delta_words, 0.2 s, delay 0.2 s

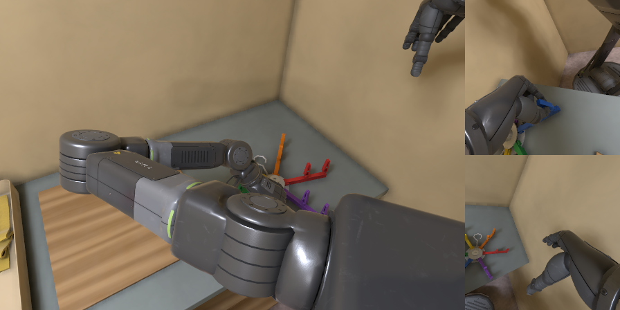R 347 236 526, 0 100 -1, 33 1 94, 96, tips 15 -12 123, 21 106 124, 4 106 125, -13 107 122, -28 104 102. L 116 669 451, 0 100 -2, -97 1 26, 1, tips 15 -35 124, 16 -57 126, 6 -45 63, -10 -42 57, -22 -41 51. Base. Camera 741, 3 69 72, 100 -4 0

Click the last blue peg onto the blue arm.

R right 0 L left 1 down 9 away 1 tipright 2 close 1t501488496i502512496m500501500r500500500l501500500 B500500500
